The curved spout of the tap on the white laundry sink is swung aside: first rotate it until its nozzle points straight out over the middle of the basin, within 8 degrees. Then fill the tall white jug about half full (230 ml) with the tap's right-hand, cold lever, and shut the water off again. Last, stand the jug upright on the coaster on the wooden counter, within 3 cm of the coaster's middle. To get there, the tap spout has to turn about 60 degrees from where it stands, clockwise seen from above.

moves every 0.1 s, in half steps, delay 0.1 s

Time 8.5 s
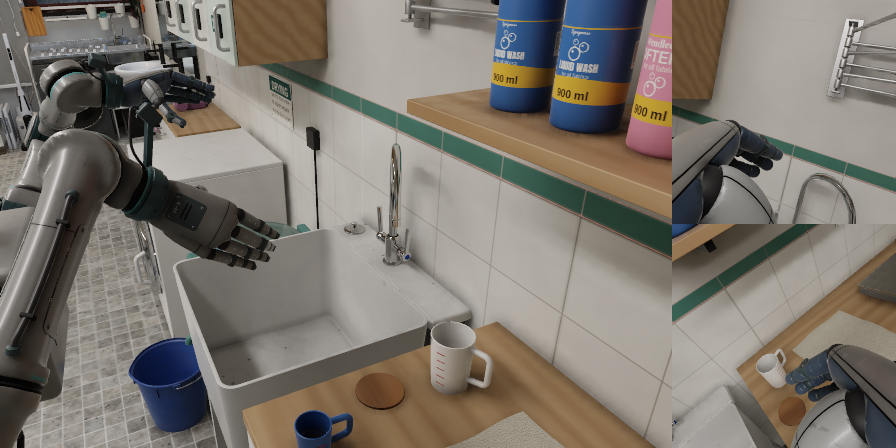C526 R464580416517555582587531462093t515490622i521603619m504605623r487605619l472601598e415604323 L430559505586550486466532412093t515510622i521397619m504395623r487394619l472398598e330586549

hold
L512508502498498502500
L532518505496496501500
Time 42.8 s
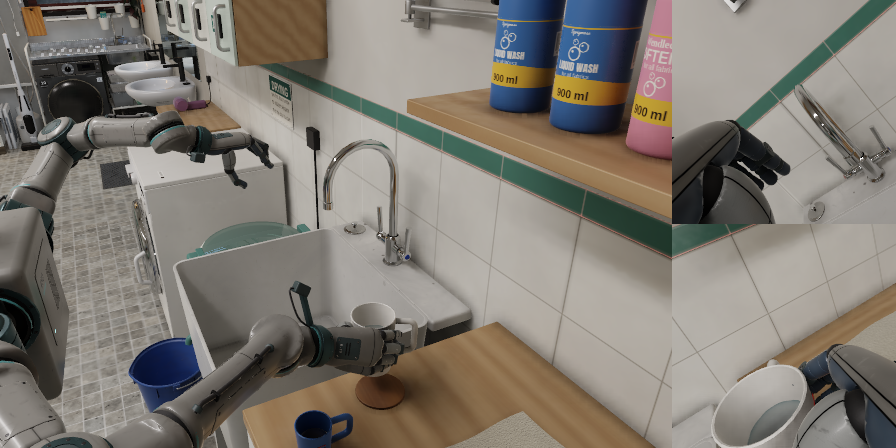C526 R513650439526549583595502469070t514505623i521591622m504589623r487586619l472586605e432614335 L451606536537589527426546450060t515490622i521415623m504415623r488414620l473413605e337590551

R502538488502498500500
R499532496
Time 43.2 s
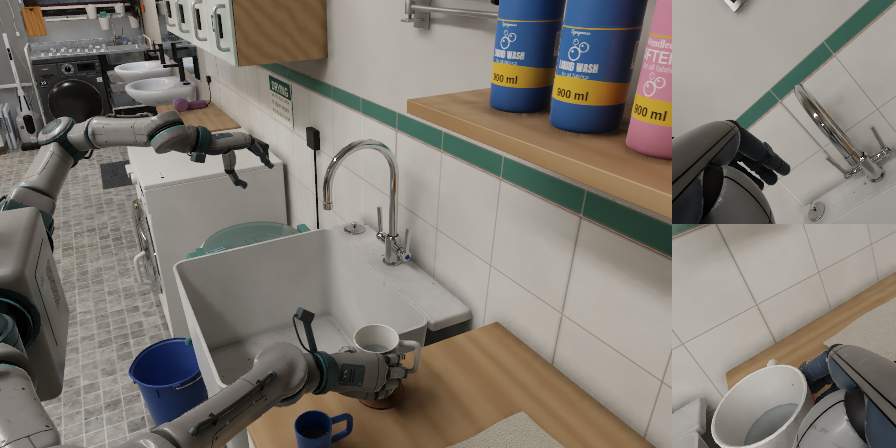C526 R514658435525548584595503470070t514505623i521591622m504589623r487586619l472586605e430616334 L451606536537589527426546450060t515490622i521415623m504415623r488414620l473413605e337590551

hold
hold
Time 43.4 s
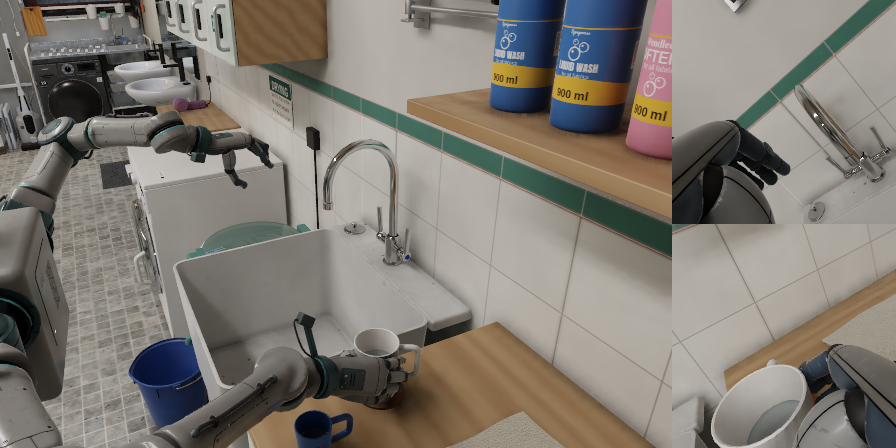C526 R514660435525548584595502470070t514505623i521591622m504589623r487586619l472586605e431617334 L451606536537589527426546450060t515490622i521415623m504415623r488414620l473413605e337590551

R498502502t501516498i500491501m500495500r500498500
Rt501500500i499500500m500499500r500499500e498508500
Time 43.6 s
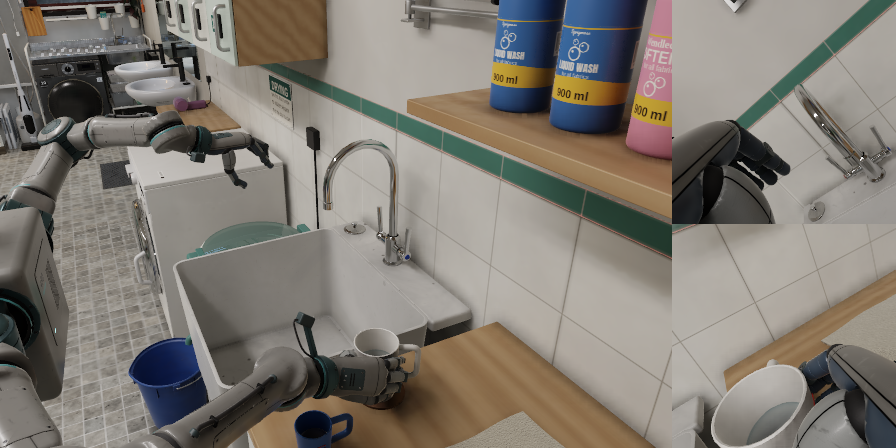C526 R514660435525548584595502470070t514505623i521591622m504589623r487586619l472586605e431617334 L451606536537589527426546450060t515490622i521415623m504415623r488414620l473413605e337590551

Rt500498500i500502500m500502500r500502500l500502499
Rt500496500i500504500m500504500r500504500l500504499
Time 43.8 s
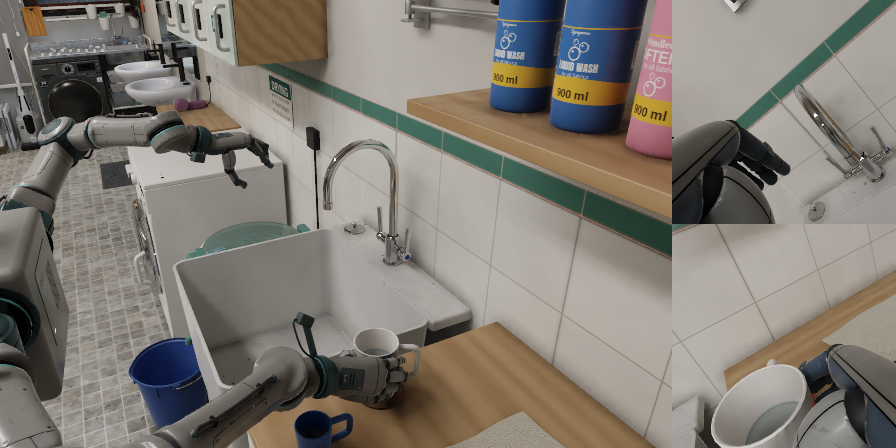C526 R514660436525548584595502470071t515504623i521592622m504590623r487586619l472586605e430617334 L451606536537589527426546450060t515490622i521415623m504415623r488414620l473413605e337590551

R500500500t500491499i500508498m500511500r500513500l500509496
Rt500484499i500514496m500515500r500516501l500514494
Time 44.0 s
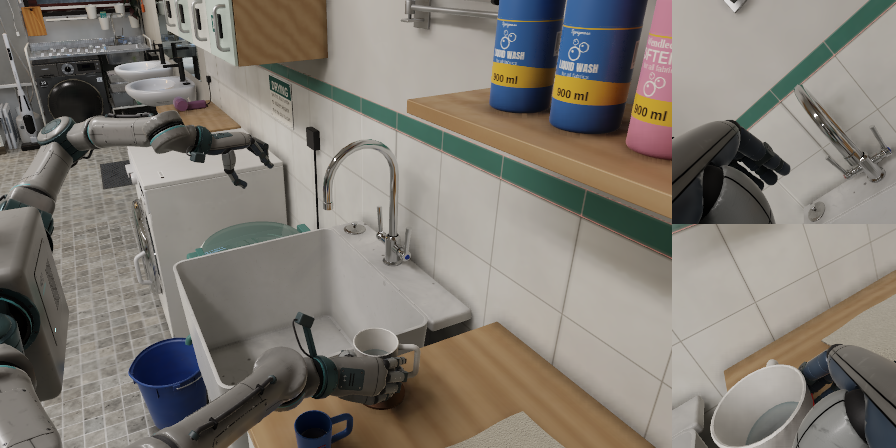C526 R514660436525549584595502470076t515502623i521594622m504591623r487588619l472588605e430618334 L451606536537589527426546450060t515490622i521415623m504415623r488414620l473413605e337590551

Rt500489499i500510497
Ri500504499m500506500
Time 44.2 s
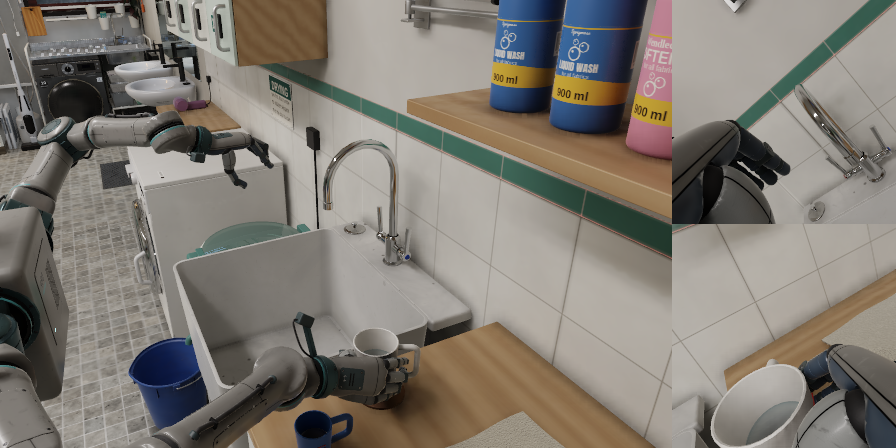C526 R514660436525549584595502470091t515495622i521601620m504600623r487598620l472595602e430618334 L451606536537589527426546450060t515490622i521415623m504415623r488414620l473413605e337590551

Rr500503499
Rt500501500i500498501
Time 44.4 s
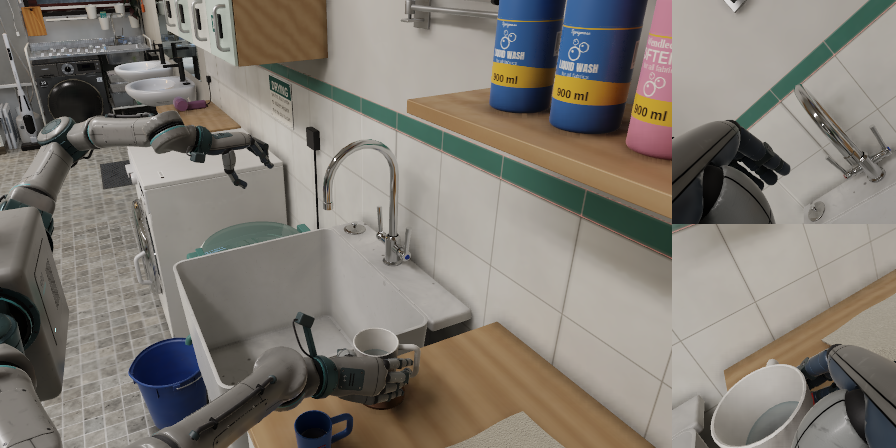C526 R514660436525549584595502470093t515489622i521606618m504605623r487603620l472600599e430618334 L451606536537589527426546450060t515490622i521415623m504415623r488414620l473413605e337590551

R499496494
R495492481
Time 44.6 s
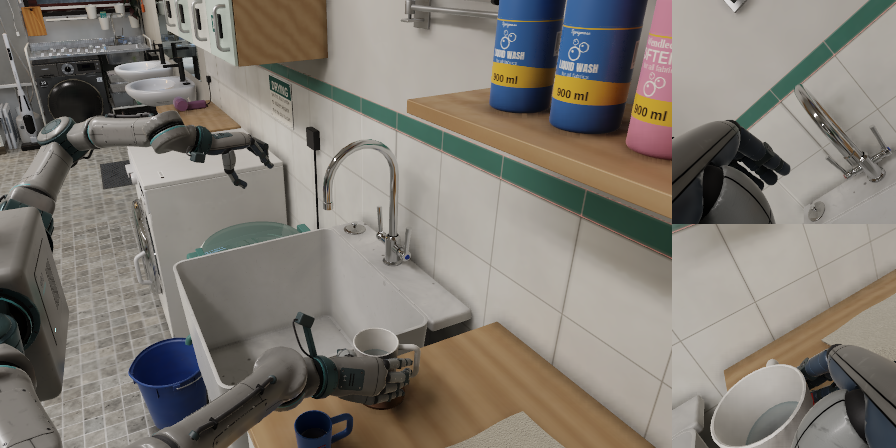C526 R514660436525549584595502470093t514489622i521605619m504606623r487605620l472601598e430618334 L451606536537589527426546450060t515490622i521415623m504415623r488414620l473413605e337590551

R490484466
R484476451
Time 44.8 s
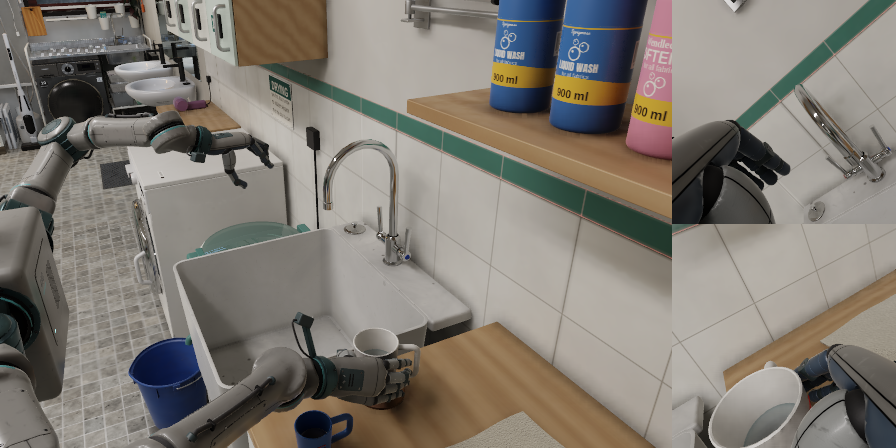C526 R514659435525549584595502470093t515490622i521604619m504606623r487605619l472601598e429617333 L451606536537589527426546450060t515490622i521415623m504415623r488414620l473413605e337590551

R480470438
R474462427
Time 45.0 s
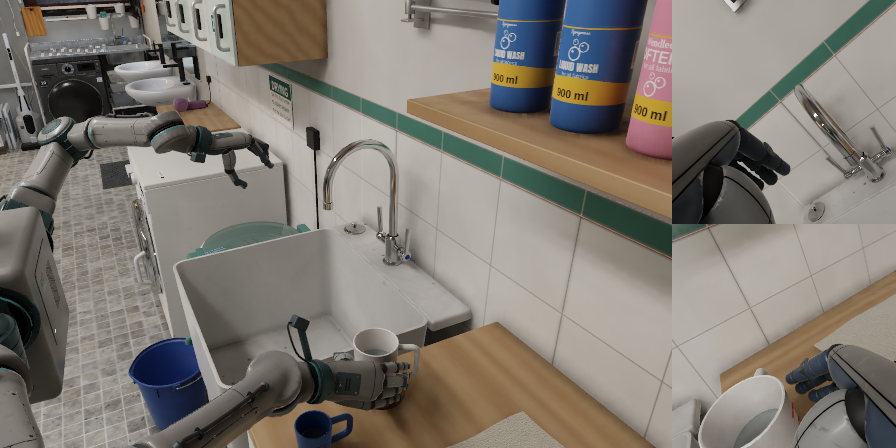C526 R512657429525549584595502470093t515490622i521604619m504606623r487605619l472601598e425616329 L451606536537589527426546450060t515490622i521415623m504415623r488414620l473413605e337590551

R467458421498500500500
R462454423
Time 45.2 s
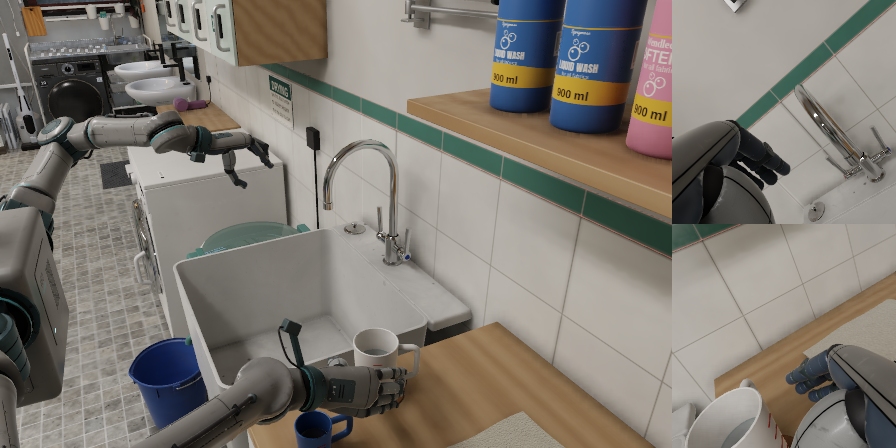C526 R509653421525548584595503470093t515490622i521604619m504606623r487605619l472602598e417616324 L451606536537589527426546450060t515490622i521415623m504415623r488414620l473413605e337590551

R458452422
R458452426
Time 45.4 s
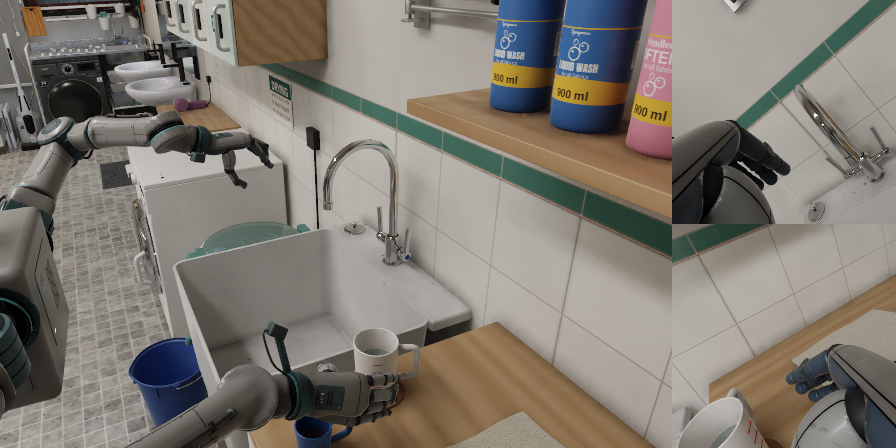C526 R505648412526549583595502469093t515490622i521604619m504606623r487605619l472602598e408616319 L451606536537589527426546450060t515490622i521415623m504415623r488414620l473413605e337590551

R461456433e416486480 Le500500500
R464460439
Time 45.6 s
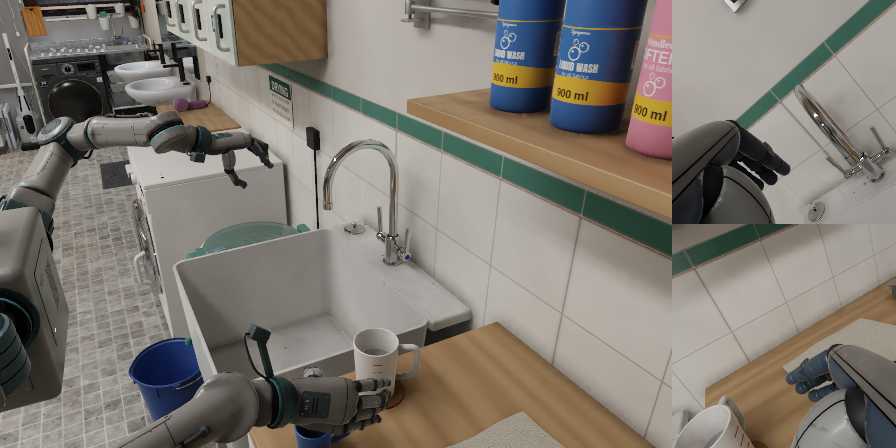C526 R500642404526549583595502469093t515490622i521604619m504606623r487605619l472602598e398616316 L451606536537589527426546450060t515490622i521415623m504415623r488414620l473413605e337590551

R470468452
R480474464
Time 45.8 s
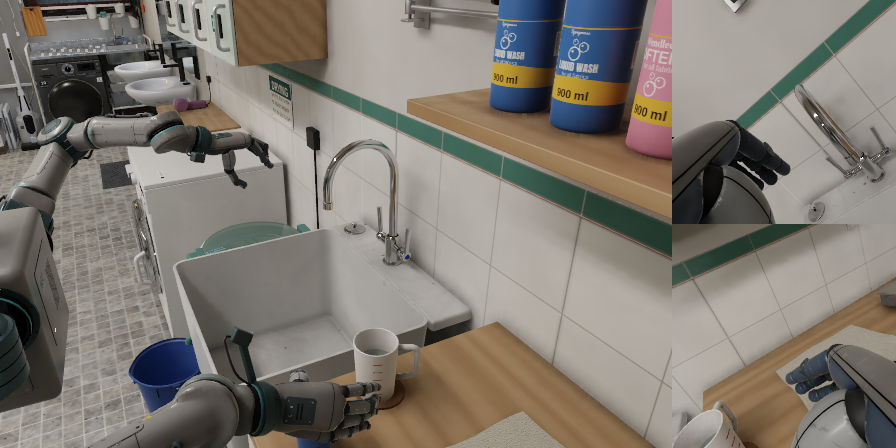C526 R496638397526549583595502469093t515490622i521604619m504606623r487605619l472602598e389614314 L451606536537589527426546450060t515490622i521415623m504415623r488414620l473413605e337590551

R488484478
hold
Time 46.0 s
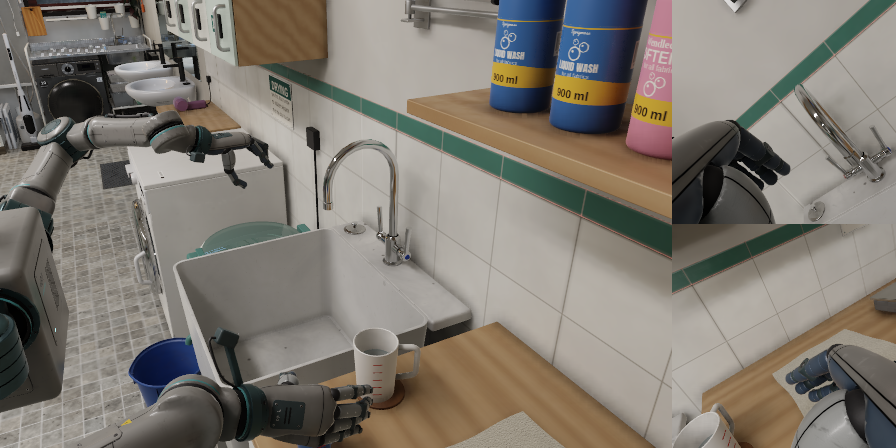C526 R494635393526549583595502469093t515490622i521604619m504606623r487605619l472602598e384613314 L451606536537589527426546450060t515490622i521415623m504415623r488414620l473413605e337590551

R500500498
hold
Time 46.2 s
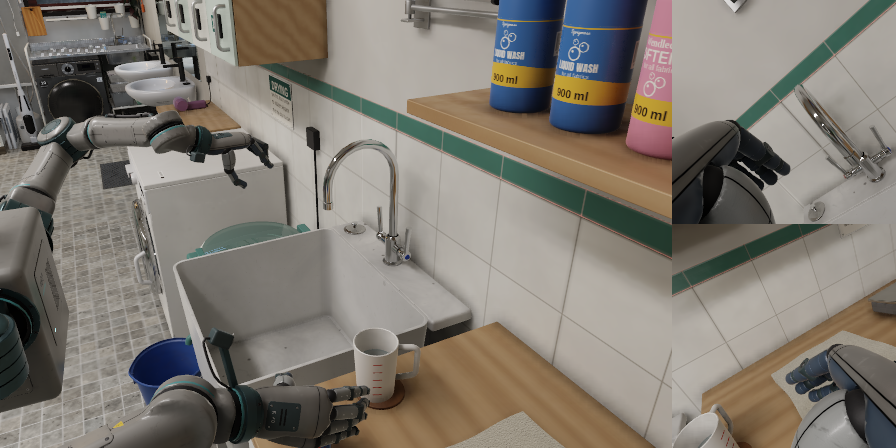C526 R493634391526549583595502470093t515490622i521604619m504606623r487605619l472602598e383613314 L451606536537589527426546450060t515490622i521415623m504415623r488414620l473413605e337590551

hold
hold
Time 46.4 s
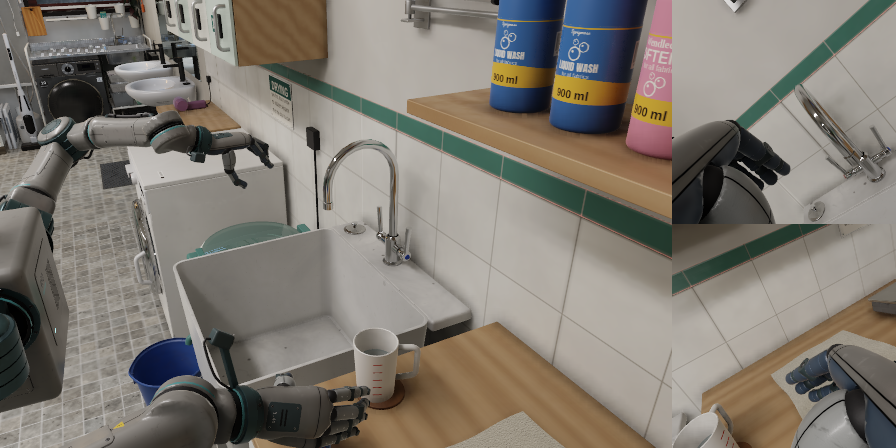C526 R493634391525549583595502470093t515490622i521604619m504606623r487605619l472602598e383613314 L451606536537589527426546450060t515490622i521415623m504415623r488414620l473413605e337590551

hold
hold
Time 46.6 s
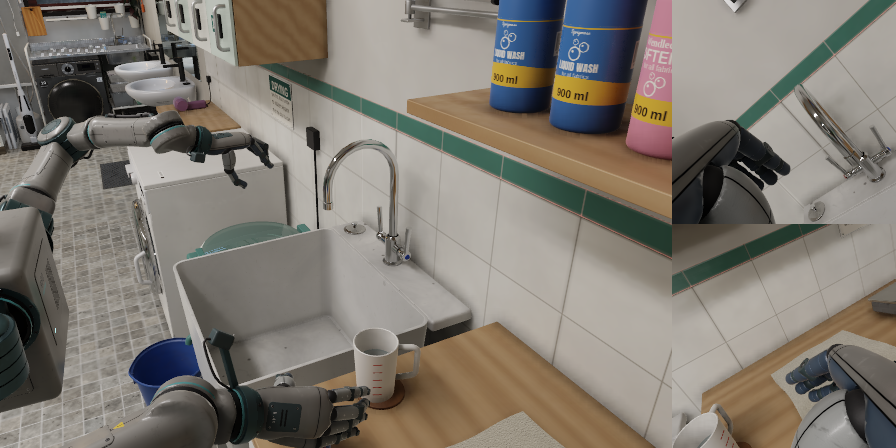C526 R493634391525549583595502470093t515490622i521604619m504606623r487605619l472602598e383613314 L451606536537589527426546450060t515490622i521415623m504415623r488414620l473413605e337590551

hold
hold
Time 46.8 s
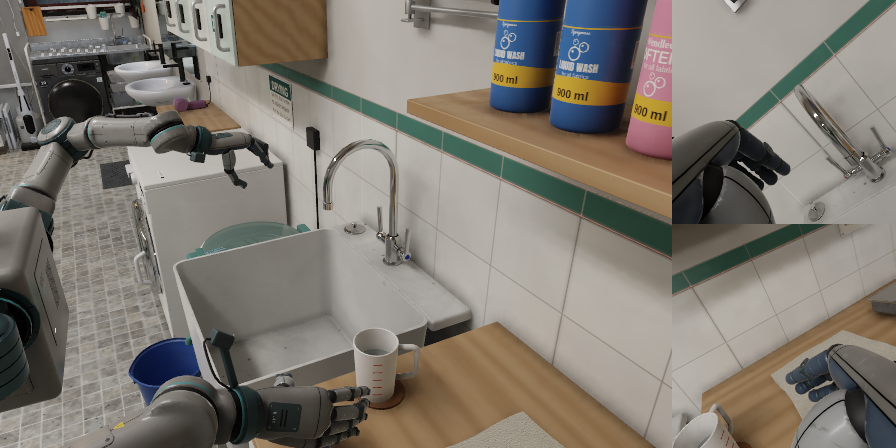C526 R493634391525549583595502470093t515490622i521604619m504606623r487605619l472602598e383613314 L451606536537589527426546450060t515490622i521415623m504415623r488414620l473413605e337590551

hold
hold
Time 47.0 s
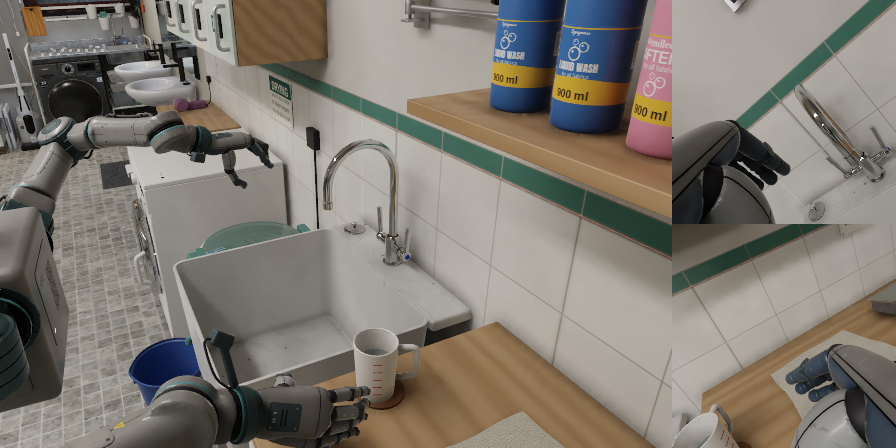C526 R493634391525549583595502470093t515490622i521604619m504606623r487605619l472602598e383613314 L451606536537589527426546450060t515490622i521415623m504415623r488414620l473413605e337590551

hold
hold
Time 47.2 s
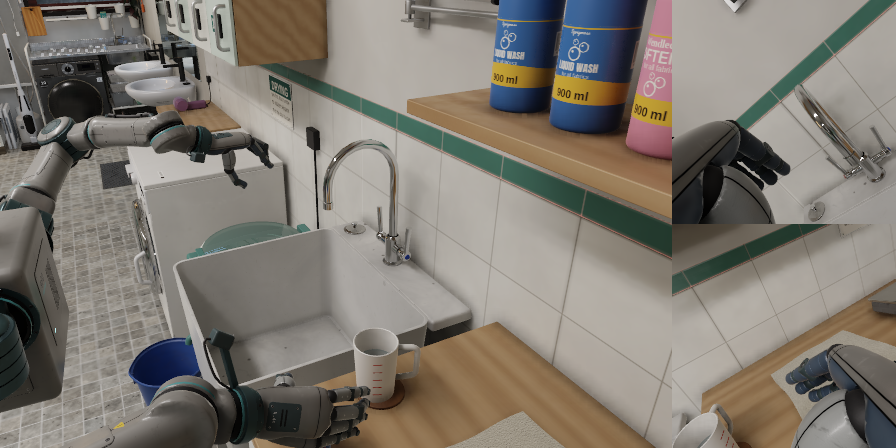C526 R493634391525549583595502470093t515490622i521604619m504606623r487605619l472602598e383613314 L451606536537589527426546450060t515490622i521415623m504415623r488414620l473413605e337590551

hold
hold
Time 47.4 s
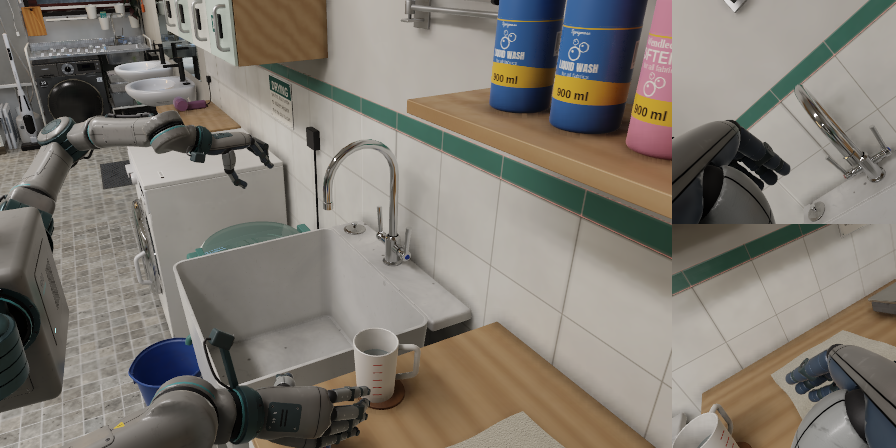C526 R493634391525549583595502470093t515490622i521604619m504606623r487605619l472602598e383613314 L451606536537589527426546450060t515490622i521415623m504415623r488414620l473413605e337590551

hold
hold
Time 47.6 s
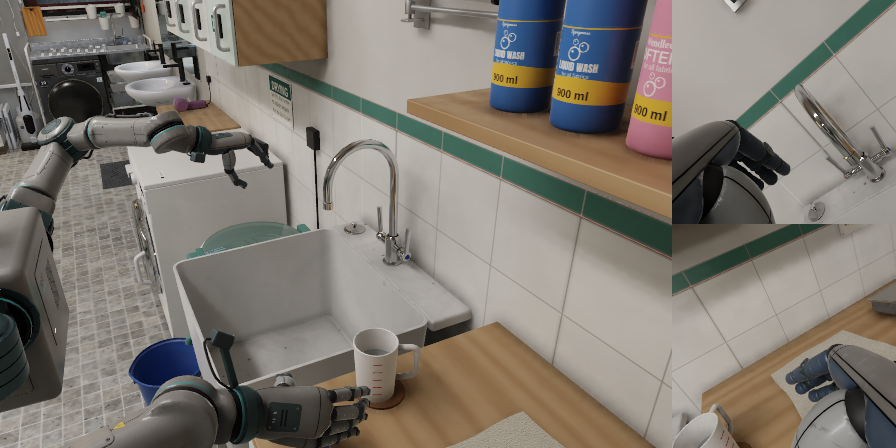C526 R493634391525549583595502470093t515490622i521604619m504606623r487605619l472602598e383613314 L451606536537589527426546450060t515490622i521415623m504415623r488414620l473413605e337590551

done
